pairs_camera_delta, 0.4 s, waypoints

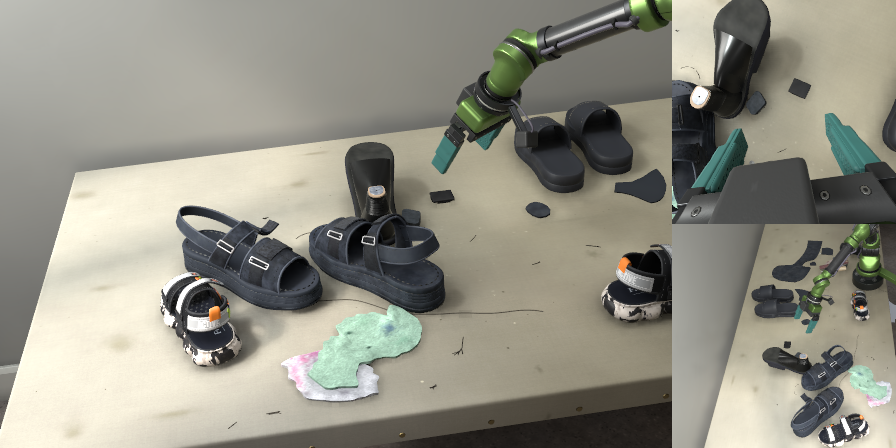R 207 -119 1332, -24 55 80, 75 -42 52, 94. Camera 1415, -8 -83 -55

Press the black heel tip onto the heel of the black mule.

position x=-16 y=-9 z=+50 rotation rx=+3.5 ry=+14.3 rz=+10.7 grip=-34
